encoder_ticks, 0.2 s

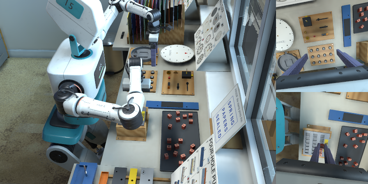R joints 94 23 -81 119 -82 98 7, 327 -46 884, 1 0 -100, 100 0 1, 17. L joints 140 65 -125 115 113 -93 44, 380 320 946, 0 0 -100, 0 -100 0, 128. Torso joints 253. Base. Camera 518 -1254 1958, -12 77 -62, 99 12 -5
3119,2306,1127,3404,1116,3158,2131,17,3645,2786,626,3354,3329,992,2551,128,253,0,0,2048

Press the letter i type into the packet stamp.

3104,2306,1115,3411,1098,3146,2132,0,3645,2786,626,3354,3329,992,2551,128,253,0,0,2048
